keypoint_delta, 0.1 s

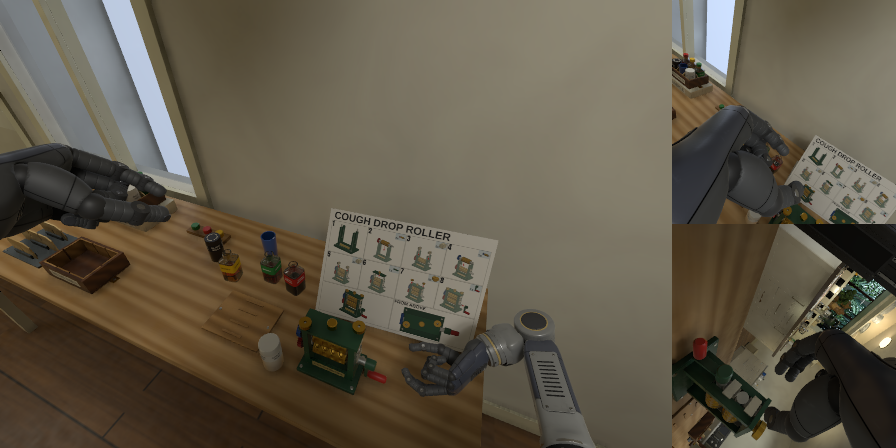R 155 609 313, -89 19 42, -37 24 -90, 37, tips 15 21 124, 23 73 125, 6 73 125, -10 40 66, -21 39 60. L -191 181 266, 72 57 38, 47 0 -88, 19, tips 15 -23 124, 15 -70 126, 6 -44 74, -10 -40 66, -21 -39 59. Base. Camera 754, 0 63 78, 100 0 0

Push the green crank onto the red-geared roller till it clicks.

R503493499500500500500499499t500501500i500501500m500500500r500500500l500500500 L500500500498500504502500496t500500501i500500500m500500500r500500499l500500500 B500500500
